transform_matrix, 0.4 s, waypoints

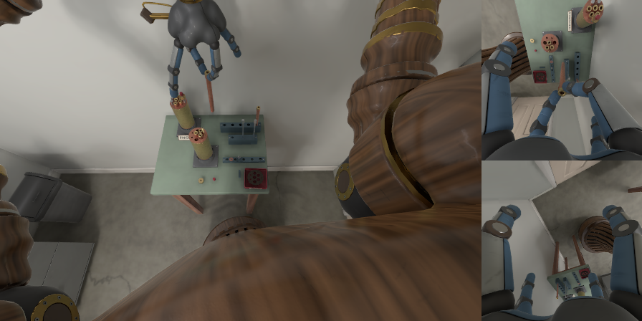R 108 -751 427, 0 0 -100, 0 100 0, 195, tips 0 -110 179, 109 0 179, 0 109 179, -109 0 179. L 558 -106 459, 1 -1 -100, 93 36 1, 10, tips 0 15 178, 116 0 177, 1 -15 178, -122 0 175. Base. Camera 93 -27 829, 39 -16 -91, -37 -93 0
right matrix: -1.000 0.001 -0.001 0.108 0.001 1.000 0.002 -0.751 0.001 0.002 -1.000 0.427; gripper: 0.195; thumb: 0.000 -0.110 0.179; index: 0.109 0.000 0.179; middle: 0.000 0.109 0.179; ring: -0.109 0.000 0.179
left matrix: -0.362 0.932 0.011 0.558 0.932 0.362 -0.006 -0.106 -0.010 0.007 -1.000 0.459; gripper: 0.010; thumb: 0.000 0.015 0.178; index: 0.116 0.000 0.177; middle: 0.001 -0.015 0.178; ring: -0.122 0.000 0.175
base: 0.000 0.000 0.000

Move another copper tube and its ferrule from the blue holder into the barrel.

right matrix: -1.000 0.000 -0.001 0.108 0.000 1.000 0.002 -0.751 0.001 0.002 -1.000 0.427
left matrix: -0.650 0.760 0.000 0.525 0.760 0.650 -0.001 -0.004 -0.001 -0.001 -1.000 0.467; gripper: 0.000; thumb: 0.000 -0.001 0.168; index: 0.117 0.000 0.177; middle: 0.001 0.010 0.163; ring: -0.121 0.000 0.175
